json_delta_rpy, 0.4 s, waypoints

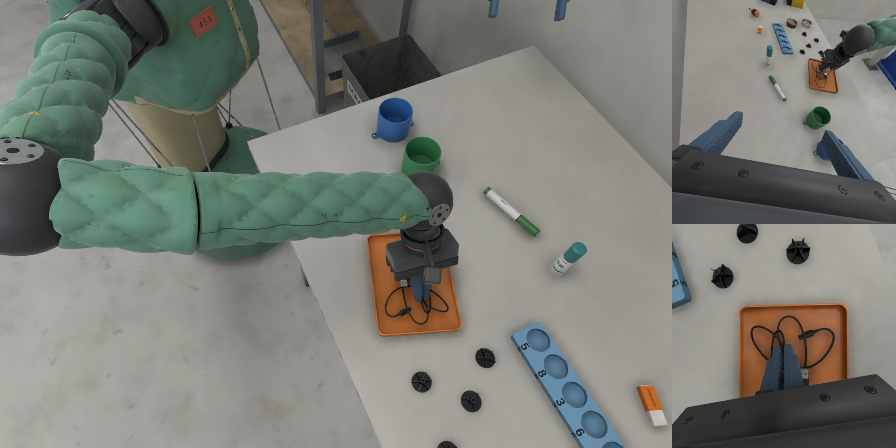R 826 -347 27, 26 -26 -93, -71 -70 0, 3. L 784 134 271, 31 -66 -68, -89 -46 4, 110. Camera 830 -667 793, -23 43 -87, 88 48 0

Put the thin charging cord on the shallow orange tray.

{"right": {"position": {"x": 0.0, "y": -0.1, "z": 1.8}, "rotation": {"roll": 0.0, "pitch": -0.1, "yaw": -0.1}, "grip": 0.19}, "left": {"position": {"x": 0.2, "y": 0.1, "z": -0.2}, "rotation": {"roll": 0.0, "pitch": -0.1, "yaw": 0.0}}}
